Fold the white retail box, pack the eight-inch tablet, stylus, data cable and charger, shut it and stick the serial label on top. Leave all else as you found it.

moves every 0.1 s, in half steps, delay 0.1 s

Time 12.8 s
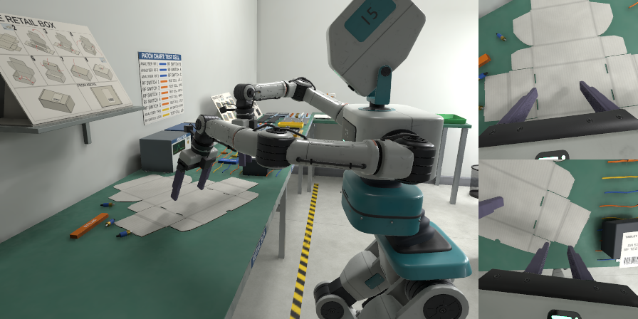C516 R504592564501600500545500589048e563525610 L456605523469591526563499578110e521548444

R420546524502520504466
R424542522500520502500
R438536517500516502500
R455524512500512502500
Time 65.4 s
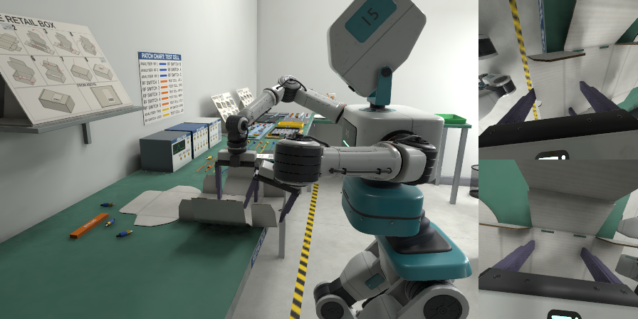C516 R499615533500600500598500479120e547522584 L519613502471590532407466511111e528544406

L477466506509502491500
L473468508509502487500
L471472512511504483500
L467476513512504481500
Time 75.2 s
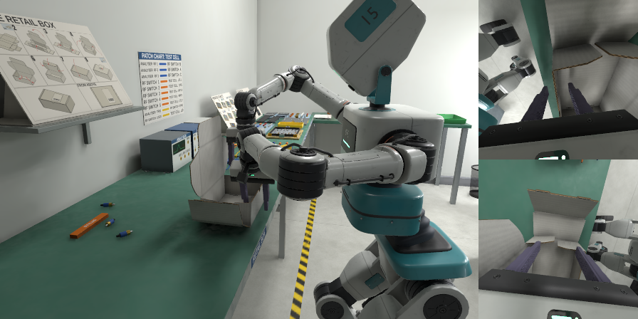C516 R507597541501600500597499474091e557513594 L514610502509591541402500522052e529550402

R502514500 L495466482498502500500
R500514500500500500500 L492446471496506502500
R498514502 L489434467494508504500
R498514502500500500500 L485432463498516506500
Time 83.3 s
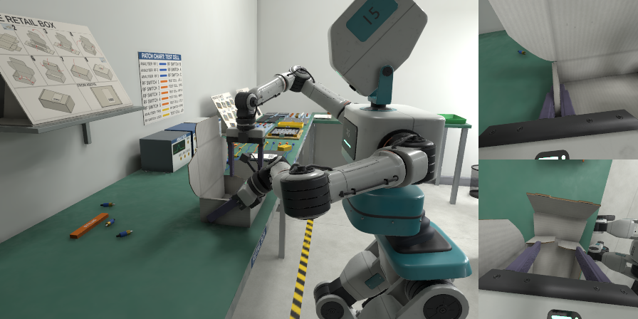C516 R506597541500600500597500474091e557513594 L478612488425563520526500596010e531559400

hold
hold
hold
hold
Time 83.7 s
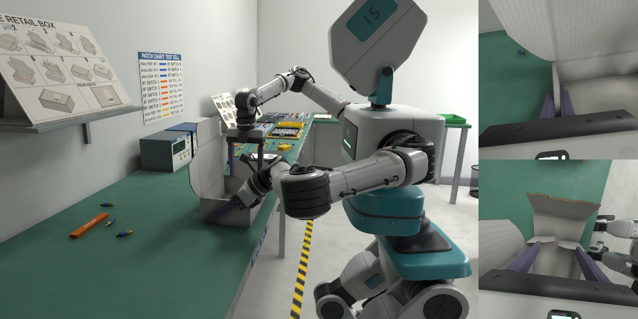C516 R506597541500600500597500474090e557514594 L478612488425563520526500596010e531559400

R508484505498490500462 L494540502504502506514
R519452510496478502500
R521432516491468507500e547482540
R520434524487462509500e554490550
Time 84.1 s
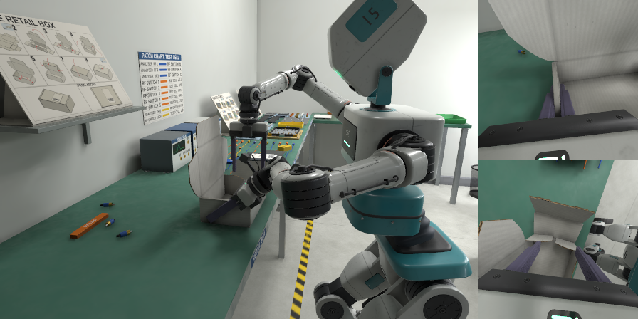C516 R509590543498600497599501485090e560512597 L478612488425563521526500596010e531559400

R519452536485454511500 L494540504499502508500
R516470545483446513500 L490536499497504512500
R516480551483444517500 L490536501491508515500
R514484553483444517500 L492536501485512517500
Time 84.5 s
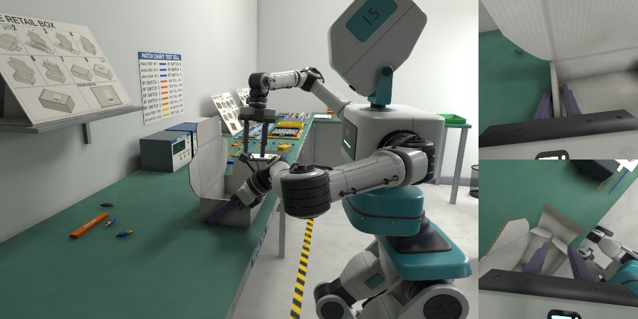C516 R514580551491598483597512521052e573515611 L478613489426564522530502595024e531558400

R514486553483442517500 L492536503485514517500
R512492555480442519500 L492534501489510515500
R505506563478446524500 L488530497499500510500
R496520572478450528500e565562539 L486524495512490505500
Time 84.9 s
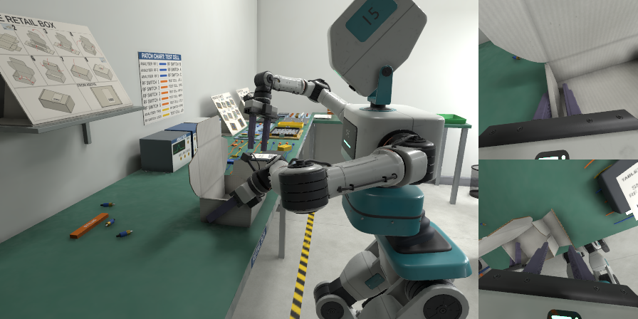C516 R517577563488593464577532555052e586528625 L478613490426564521537511592024e530556401

R494532578475454532500 L484518495518486503500
R492542576475458532500 L482514495518486503500
R493554564482466527500 L484512497512490505500
R493564544488476519500
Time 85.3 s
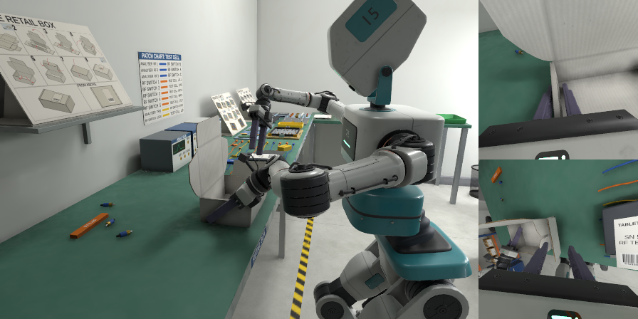C516 R516586581483579441543560568052e601544633 L478612489426564521528500596024e531558400

R493572511495488510500
R491574483
R485562459502496502500 L490516499502498506500
R481546442502494504500
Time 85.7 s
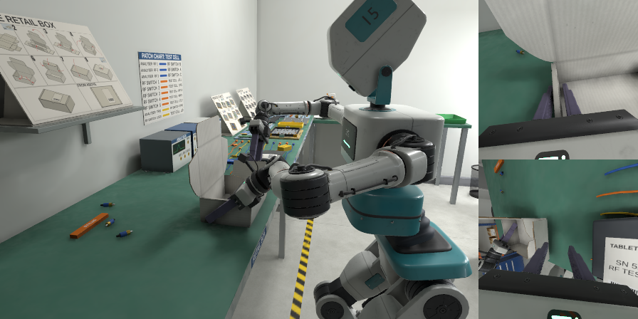C516 R515600578483576438535564569052e600547634 L477612489426563521527499596024e531559400

R480524430504492506500e468488493
R480500424503490508500e465482491
R478482424503490510500e463482489
R480478424501490508500e461482487
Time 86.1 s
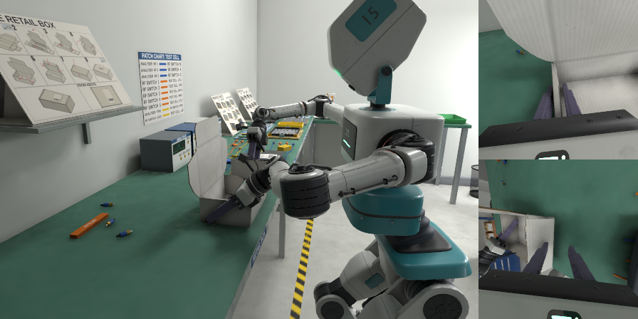C516 R511602565483577438528564572052e594545632 L477612489426563521527499596024e531559400

R482480426502492506500 Le500508500
R481484430504494504500
R481490432508496499500
R479496434514498495500
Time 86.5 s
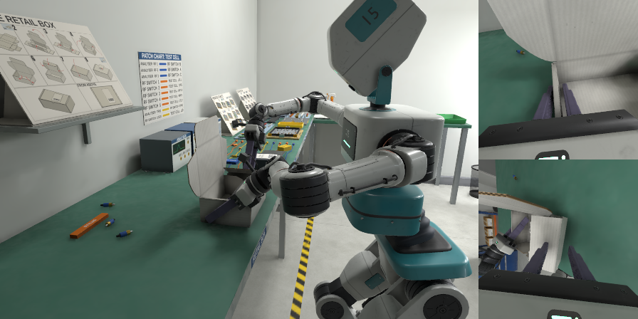C516 R508597549483577439521563575052e585541629 L477612489426563521527500596024e531558400

R481502442525498494500
R484510455535500491500
R488518471543500487500e426436426
R493522485545500486500e432436416
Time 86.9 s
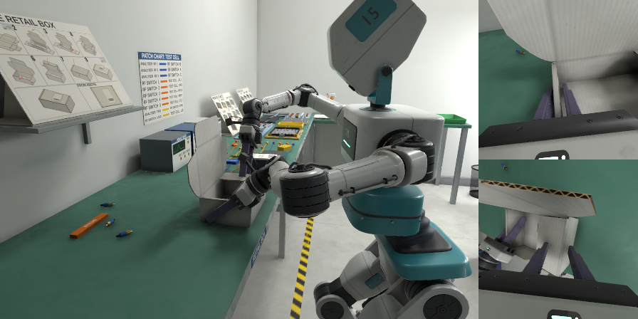C516 R505598538488589457524545586052e570532618 L477612489426563521527500596024e531558400

R494520494541500487500e446454425
R496518496531500490500e460474443
R496512498514500495500e480486468
Re495498492
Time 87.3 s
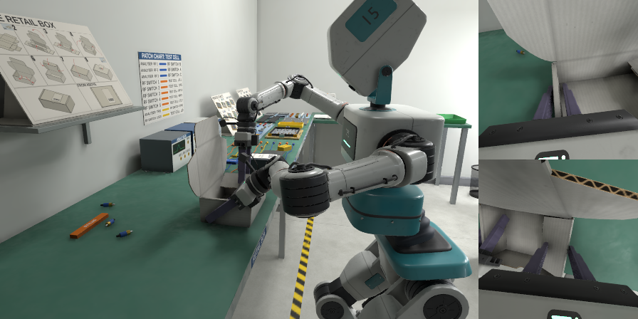C516 R504601537495599484526517595053e558520601 L477612489426563521527499596024e531558400

hold
hold
R494512502509500511500
R488520505518502522500
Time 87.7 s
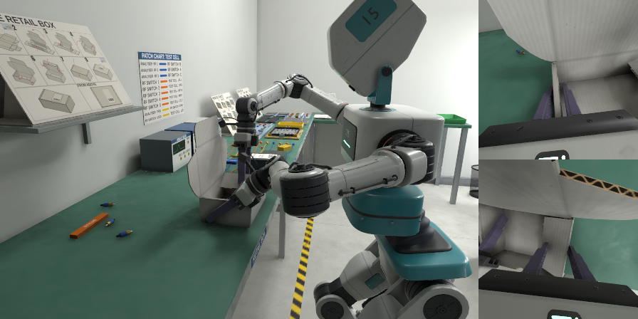C516 R504601537495599485526516595053e558520601 L477612489426563521527499596024e531558400

R483524507526504528500
R481528511530504532500
R477526514527504536500
R474524518523502538500e494484473
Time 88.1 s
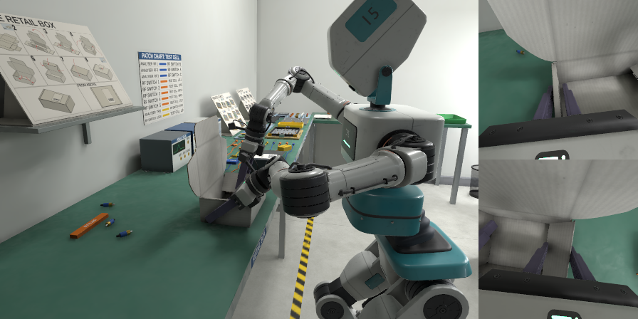C516 R501606538472596504526503597052e558514595 L477612489426563521527499596024e531558400

R472522522519502542500e489504489
R472518522515500543500e484522501
R472512518512500545500e478532500
R477508516511500543500e477530492
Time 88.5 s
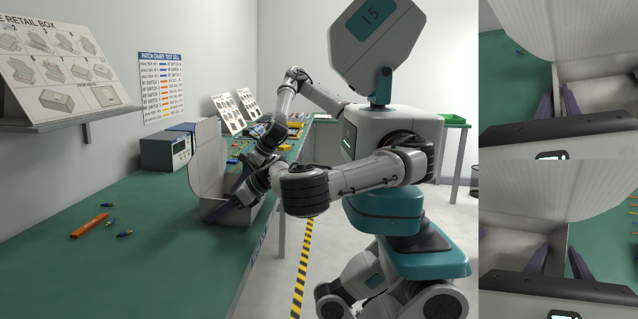C516 R496610542444581516526499597052e555514591 L477612489426563521527499596024e531558400

R479506514509502535500
R485506513508502525500
R491506511505502512500
hold
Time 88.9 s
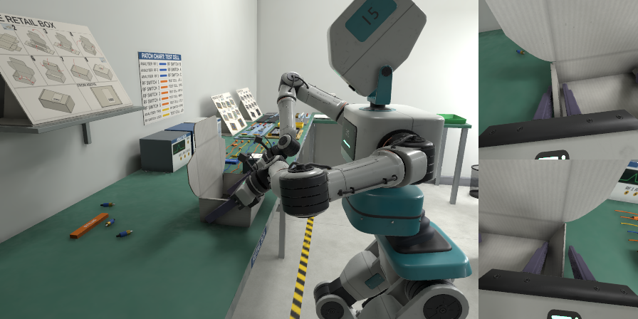C516 R493610544426565519526501597053e551519589 L477612489426564521527500596024e530558401

hold
R496502506502502498460
R496502506502502498460
R496502506502502500460
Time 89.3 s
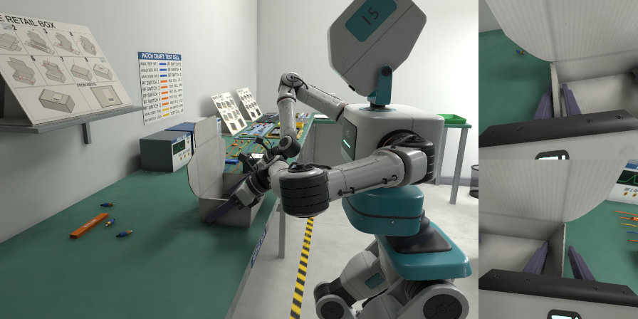C516 R493610544426564519526501597053e550520589 L477612489426564521527500596024e530558401

R497504508502502500462
R497502510
hold
hold
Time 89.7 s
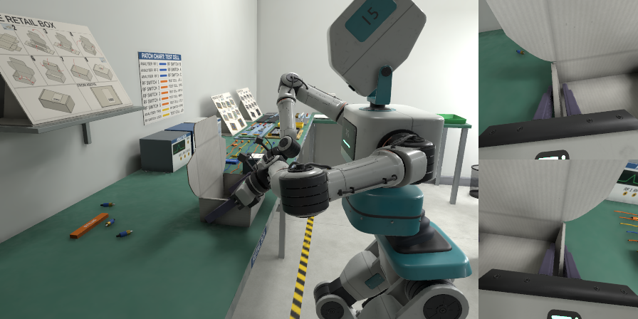C516 R493611544426564519526501597017e550520589 L477612489426564521527500596024e530558401

R496500502
hold
R494506498
R494512498502500502496
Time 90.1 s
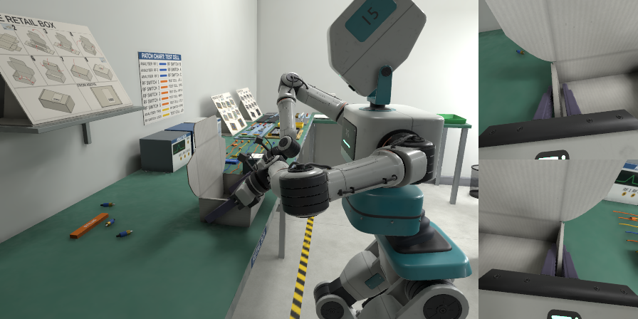C516 R493611545426564520526500597011e551520589 L477612489426564521527499596024e531558400

R494516498502502504504
R494524498502502504504
R494532498502502506500
R492538497
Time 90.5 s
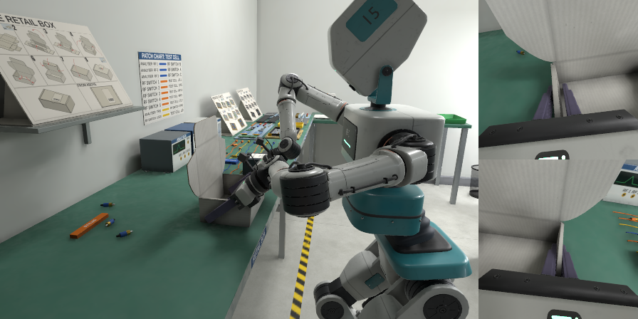C516 R493611545425563520526500597010e550521589 L477612489425563521527500596024e530558401

R492540497504502506500 L494518498
R492540497
R492538497503500508500
hold
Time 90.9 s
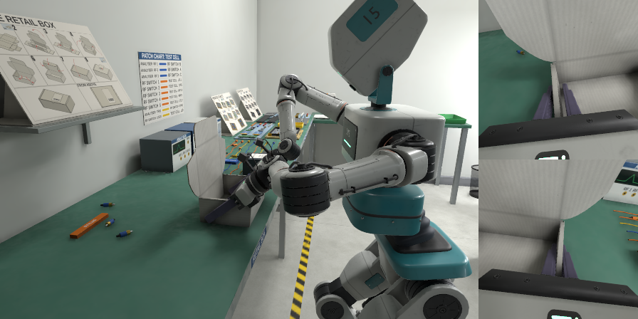C516 R493612545425563520526500597010e549522589 L477612489426563521527500596024e530558401

hold
hold
R490536497503502510514
hold
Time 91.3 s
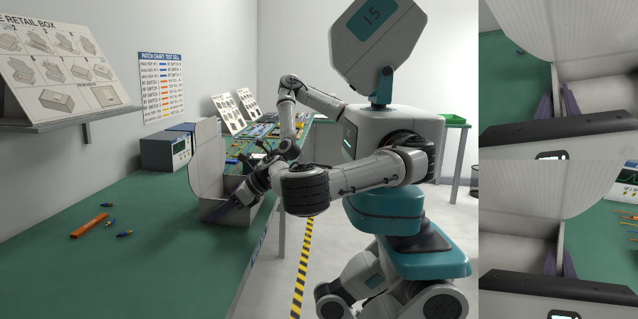C516 R493613545426564520526500597010e549522589 L477612489426563521527500596024e530558401

hold
hold
hold
hold
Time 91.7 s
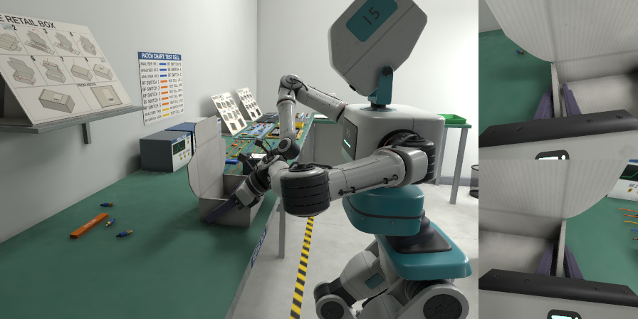C516 R493613544426565517524503597024e550522590 L477612489426564521527500596024e530558401

R490532505515502511500 L500506496500500502500
R490532503521496510500 L513486491498500494500
R490532501527492508500 L525462490497500488500
R490532501530490506500e465536461 L531442488495500482500
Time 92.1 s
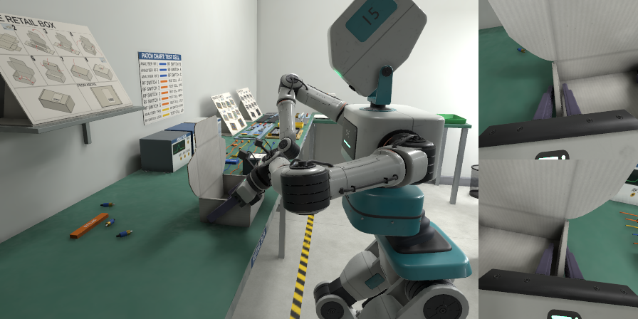C516 R493613544426565517518495598025e550520589 L480608487429568519526500597024e531554399

R494524498524492506500e470538476 L535440489494500477500
R502512496514496501500 L535440489492500475500
R514492495506500496500 L533442487490500471500
R529464492499506492500 L531448486489500465500
